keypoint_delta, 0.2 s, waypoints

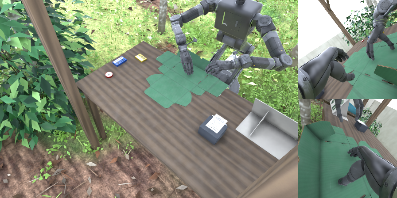R 294 1069 1176, 18 98 -10, 20 -13 -97, 96, tips 14 -8 123, 21 106 124, 3 102 126, -13 107 122, -28 103 103. L 409 974 1037, -60 80 -3, 80 60 6, 58, tips 15 -11 124, 21 -84 126, 4 -85 125, -12 -85 122, -28 -87 109. Base. Camera 1898, -1 77 64, 100 1 0

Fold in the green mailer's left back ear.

R510497529514503478486491485t501497500i500500501m501504499r500499500l500501500 L505529452472486503489480510t500497500i500501500m500502500r500503500l500502500 B500500500
